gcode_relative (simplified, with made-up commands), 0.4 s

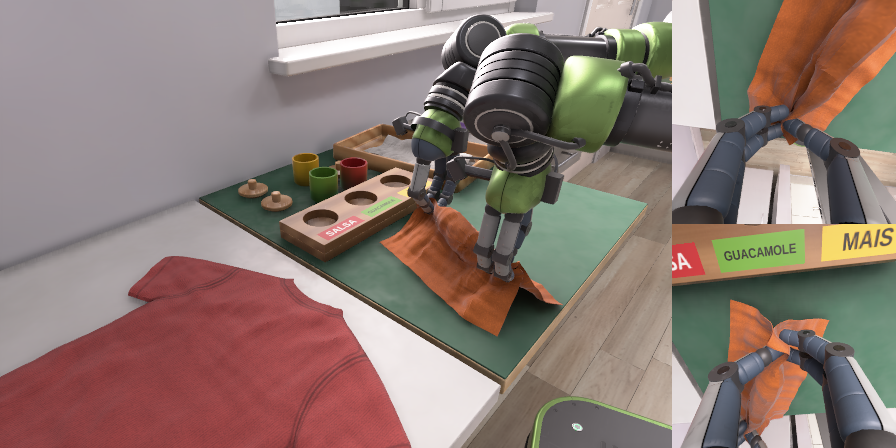R 484 64 852, 1 -2 -100, -30 -95 1, 0, tips 0 -6 142, 12 4 143, -12 5 144. L 356 187 853, 2 2 -100, -25 -97 -3, 0, tips 0 7 142, 12 -3 145, -12 -6 145. Base. Camera 322 671 1173, 42 -76 -50, -88 -47 -3

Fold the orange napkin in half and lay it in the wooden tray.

T1 G91 G1 X15.0 Y-20.7 Z61.9 A-0.8 B-2.3 C1.0 S0.0
T2 G91 G1 X11.9 Y-24.1 Z61.8 A-1.1 B-3.0 C3.8 S0.0
